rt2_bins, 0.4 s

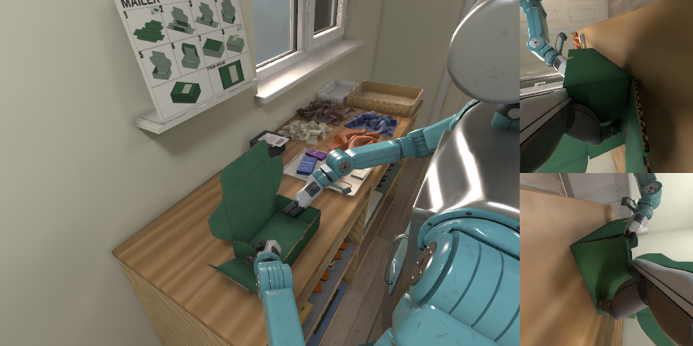R 489 -123 25, 60 8 -80, 1 100 10, 5, tips 14 40 123, 21 59 124, 5 61 124. L 484 96 29, 80 -1 -60, 0 100 -1, 0, tips 15 -39 124, 20 -52 125, 3 -51 124. Base. Camera 130 499 686, 49 -65 -58, -82 -57 -6

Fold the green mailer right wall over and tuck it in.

0 128 128 125 121 98 126 255 129 134 124 128 124 126 127 125 127 128 128 128 128 128 128 255 128 128 128 128 128 128 128 128 128 128 128 128
